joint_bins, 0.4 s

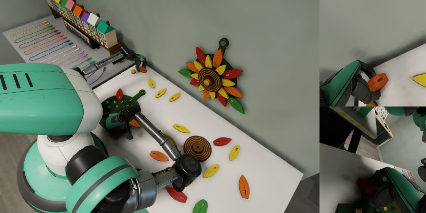R joints 69 22 -82 118 84 -65 -56, 258 117 26, 14 19 -97, -77 64 1, 39, tips 15 21 124, 24 75 125, 6 75 125, -10 40 64, -21 40 58. L joints 63 45 -45 63 46 -58 23, 684 405 15, 1 0 -100, -98 -22 -1, 41, tips 14 -16 124, 24 -72 125, 6 -72 125, -10 -41 66, -22 -40 59. Torso joints 204. Base. Camera 85 -392 855, 43 44 -79, 71 -70 0

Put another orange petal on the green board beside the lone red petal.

134 120 130 120 138 117 135 64 128 127 128 128 126 127 128 126 128 128 128 126 128 128 126 134 136 133 142 136 113 120 62 128 123 127 128 131 127 128 131 128 128 128 125 128 128 125 128 128 128 128
